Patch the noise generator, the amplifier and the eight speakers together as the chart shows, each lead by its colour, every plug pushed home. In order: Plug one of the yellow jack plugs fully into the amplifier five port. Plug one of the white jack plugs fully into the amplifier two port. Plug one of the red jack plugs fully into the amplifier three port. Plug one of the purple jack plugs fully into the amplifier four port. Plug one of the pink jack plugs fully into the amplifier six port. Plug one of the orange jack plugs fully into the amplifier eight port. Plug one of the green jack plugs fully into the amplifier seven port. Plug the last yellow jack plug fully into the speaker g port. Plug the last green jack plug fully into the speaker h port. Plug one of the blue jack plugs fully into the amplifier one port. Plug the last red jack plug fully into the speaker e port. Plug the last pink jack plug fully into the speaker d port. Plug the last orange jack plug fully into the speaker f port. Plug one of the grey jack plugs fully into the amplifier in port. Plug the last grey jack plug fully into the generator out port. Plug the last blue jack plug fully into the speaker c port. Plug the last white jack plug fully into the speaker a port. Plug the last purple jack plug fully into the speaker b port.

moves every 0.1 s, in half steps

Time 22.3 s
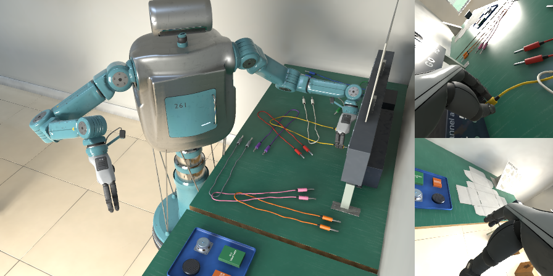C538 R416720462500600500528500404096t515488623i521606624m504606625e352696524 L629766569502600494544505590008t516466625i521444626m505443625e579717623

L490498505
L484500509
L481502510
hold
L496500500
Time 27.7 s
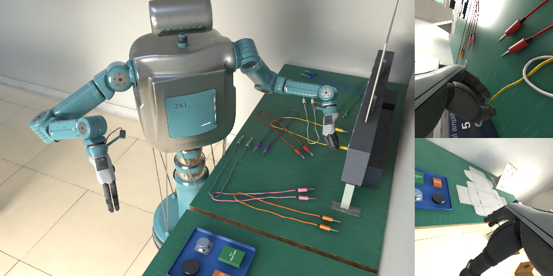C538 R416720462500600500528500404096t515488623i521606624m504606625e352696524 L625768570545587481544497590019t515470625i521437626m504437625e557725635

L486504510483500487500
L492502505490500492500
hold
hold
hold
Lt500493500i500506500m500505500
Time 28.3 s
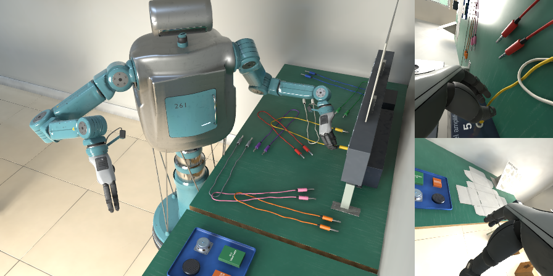C538 R416720462500600500528500404096t515488623i521606624m504606625e352696524 L624768571549584476543500590019t515470625i521437626m504437625e551727636

hold
Lt500493500i500506500m500505500
Lt500494500i500506500m500505500
Lt500494500i500506500m500505500
Lt500494499i500507499m500505500
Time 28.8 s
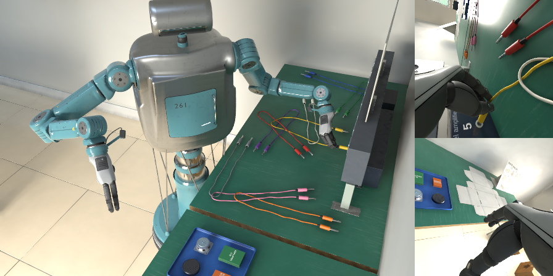C538 R416720462500600500528500404096t515488623i521606624m504606625e352696524 L624768571549584476543500590002t515462625i522446626m504445625e551727636

L506500496t500492499i500507499m500505500
L516500491t500493499i499507498m500505500
L526500488t500490497m500502499
L531500486t500489496i498508497m500502499
L536500484t499489496i499509497m500502499
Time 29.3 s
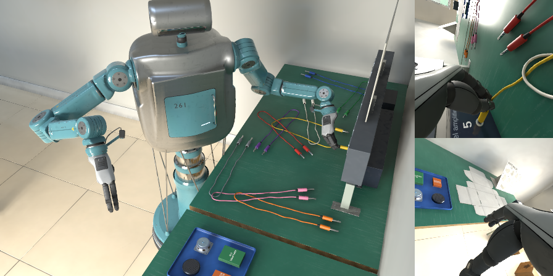C538 R416720462500600500528500404096t515488623i521606624m504606625e352696524 L626768570548584477544500590000t518460625i521446627m504449624e554727634

L541498481
L533500485
hold
hold
hold
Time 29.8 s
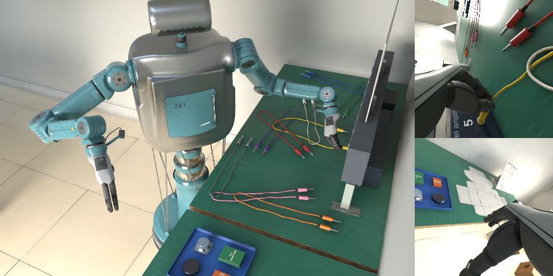C538 R416720462500600500528500404096t515488623i521606624m504606625e352696524 L628769568547585477544500590000t518460625i522446627m505451623e557727632

L514500497499498497500t498492497i498507497m500498501
L504500500498500499500t497500499i499499499m500492502
L501500498500500500500t497510499i499490499m500487501
L501500498t497513499i499488499m500487501
Lt496514500i500489499m500490501
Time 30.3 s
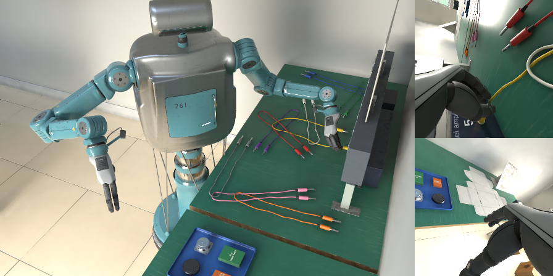C538 R416720462500600500528500404096t515488623i521606624m504606625e352696524 L628768568548585477544500590013t517467624i521439626m504439624e556726633

Lt498508500i500494500
Lt500503500i500498500
L500496500t500499500
L492480504
L484462509t500499500
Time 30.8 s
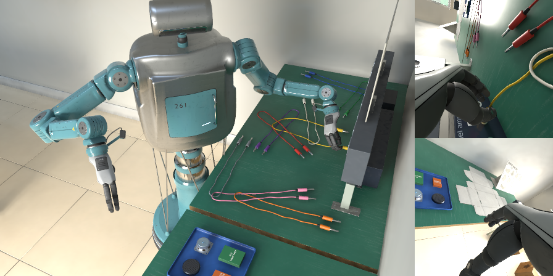C538 R416720462500600500528500404096t515488623i521606624m504606625e352696524 L627766569548585477544500590024t515473624i521433625m504434625e556726634

L468450516
L454444526499498502500
L446446548500486504500
L446456572502472507500
L464474591502456511500e416492531
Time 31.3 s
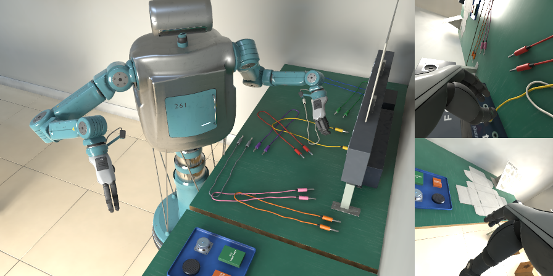C538 R416720462500600500528500404096t515488623i521606624m504606625e352696524 L615753582548587484531500595024t515473624i521433625m504434625e544722644

L486492600501444515500
L498502602501438515500
L500504603501438515500
L500504603498438516500
L502504603494438515500
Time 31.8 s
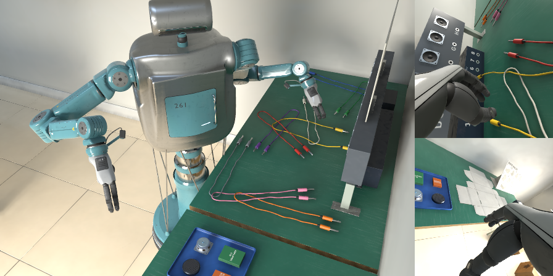C538 R416720462500600500528500404096t515488623i521606624m504606625e352696524 L614753609536593507476502597024t515473624i521433625m504434625e527721647

L501504605493438514500e460500498
L501502607493438514500e469500497
L501502605493438512500
L501502607491438512500
L500504609488438510500
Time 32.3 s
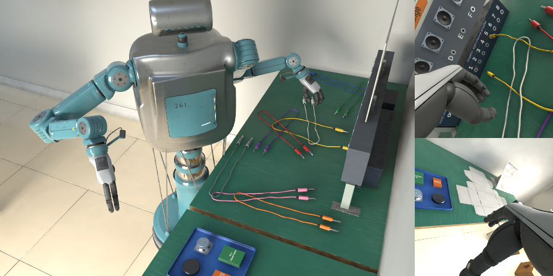C538 R416720462500600500528500404096t515488623i521606624m504606625e352696524 L613754638518597515427503568024t515473624i521433625m504434625e520720647

L500504609488438508500
L501504607487438506500
L501504607485438505500e503504497
L500508604486440503500
L499518594489446502500
